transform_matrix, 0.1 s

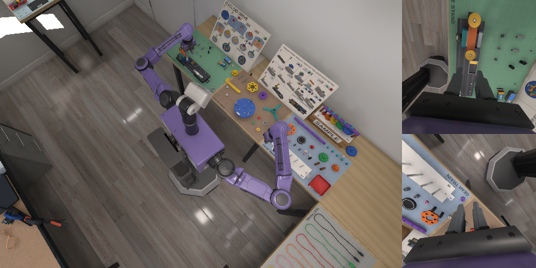R 403 -259 138, 0 1 -100, -88 48 0, 21. L 403 544 131, 0 0 -100, 100 2 0, 31. Base. Camera -97 -330 1374, 16 27 -95, 80 -60 -4
right matrix: -0.478 -0.878 0.001 0.403 -0.878 0.478 0.008 -0.259 -0.007 0.003 -1.000 0.138; gripper: 0.021
left matrix: -0.019 1.000 0.003 0.403 1.000 0.019 -0.003 0.544 -0.003 0.003 -1.000 0.131; gripper: 0.031
base: 0.000 0.000 0.000

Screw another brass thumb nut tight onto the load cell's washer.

right matrix: -0.477 -0.879 -0.003 0.400 -0.879 0.477 0.001 -0.319 0.001 0.003 -1.000 0.137
left matrix: -0.114 0.993 -0.005 0.410 0.993 0.114 0.001 0.471 0.002 -0.004 -1.000 0.134
